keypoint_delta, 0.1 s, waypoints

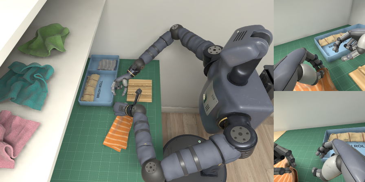R -109 948 744, -10 64 -76, -99 0 13, 33, tips 15 23 124, 24 71 125, 7 71 125, -10 40 66, -21 39 59. L -88 952 650, 1 86 52, 98 9 -16, 0, tips 16 -41 123, 23 -56 125, 6 -56 124, -10 -43 56, -22 -41 50. Base. Camera 1840, 0 78 63, 100 0 0

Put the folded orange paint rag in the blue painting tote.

R501499500495501502504500501t500500500i500501500m500499500r500500499l501500500 L504497498500498504500498504t501494498i499504499m500503499r500500500l500500500 B500500500
